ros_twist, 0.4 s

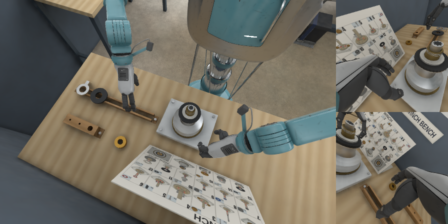R 437 -267 157, 0 3 -100, 95 30 1, 92, tips 15 -7 124, 21 100 126, 4 100 125. L 478 46 122, -37 -31 -87, -86 47 20, 54, tips 15 -12 124, 21 -81 125, 4 -81 126. Base. Camera 643 -20 725, -32 -17 -93, -39 92 -4

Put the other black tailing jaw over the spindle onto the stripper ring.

right_twist: {linear: {x: 0.008, y: -0.214, z: -0.084}, angular: {x: -0.02, y: -0.01, z: -0.05}}
right_gripper: {position: 0.092}
right_thumb: {thumb_x: 0.000, thumb_y: 0.000, thumb_z: 0.000}
right_index: {index_x: 0.000, index_y: 0.000, index_z: 0.000}
right_middle: {middle_x: 0.000, middle_y: 0.000, middle_z: 0.000}
left_twist: {linear: {x: 0.000, y: 0.000, z: 0.000}, angular: {x: 0.00, y: 0.00, z: 0.00}}
left_gripper: {position: 0.055}
left_thumb: {thumb_x: 0.000, thumb_y: 0.000, thumb_z: 0.000}
left_index: {index_x: 0.000, index_y: 0.000, index_z: 0.000}
left_middle: {middle_x: 0.000, middle_y: 0.000, middle_z: 0.000}
cmd_vel: {linear: {x: 0.000, y: 0.000}, angular: {z: 0.000}}
